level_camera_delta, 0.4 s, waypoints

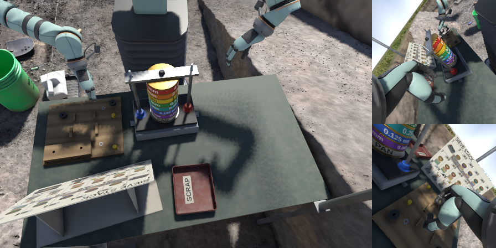R -315 733 497, 0 100 0, 33 0 -94, 18, tips 13 18 90, 14 61 90, 5 37 61. L 191 565 537, 0 100 0, 86 0 51, 42, tips 13 -12 104, 18 -67 105, 3 -67 105. Base. Camera 1587, 4 89 46, 100 -4 0

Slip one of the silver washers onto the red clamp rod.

R496589514499498500498t501501501i500498501m500500502 L500500500500500500501t500500500i500501500m500500500 B500500500
